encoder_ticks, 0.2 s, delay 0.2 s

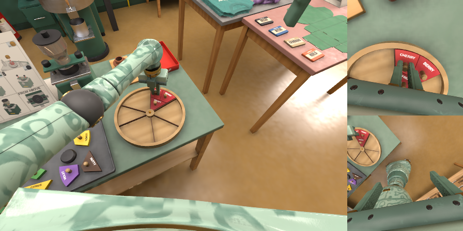R joints 134 46 -92 110 -103 132 -160, 361 -197 1285, 0 0 -100, 0 -100 0, 110. L joints 58 2 -42 44 67 -106 -124, 583 120 842, 1 0 -100, -7 -100 0, 13. Torso joints 375. Base. Camera 122 5 1397, 53 4 -85, 8 -100 0
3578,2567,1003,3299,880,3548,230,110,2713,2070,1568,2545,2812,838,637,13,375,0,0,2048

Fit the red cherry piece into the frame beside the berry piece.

3579,2567,1003,3299,880,3549,230,110,2714,2069,1568,2542,2812,841,636,25,375,0,0,2048
